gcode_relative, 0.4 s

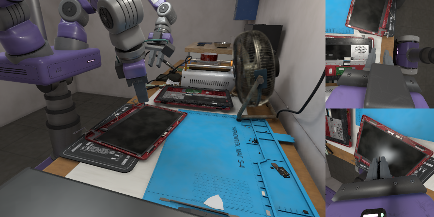R 558 -252 109, 4 37 -93, 42 -85 -32, 10. L 501 20 146, -5 -57 -82, -100 9 0, 24. Camera 754 -728 298, -25 88 -41, 96 28 2

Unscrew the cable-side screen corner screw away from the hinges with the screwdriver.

T1 G91 G1 X26.3 Y-92.1 Z-19.3 A-13.6 B4.2 C-23.8 S0.0
T2 G91 G1 X0.0 Y0.1 Z0.0
